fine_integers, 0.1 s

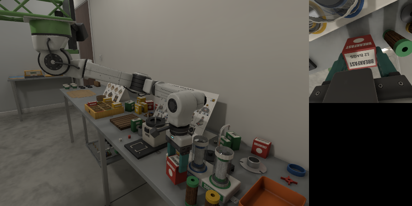R 602 -472 100, 0 0 -100, -20 -98 0, 65. Base. Camera 228 -823 483, 58 76 -30, 80 -60 1
60242,-47157,9986,-31245,3232,64,6516,0,0,0

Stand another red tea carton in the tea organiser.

60172,-46030,15088,-31212,3431,72,6221,1,0,-2
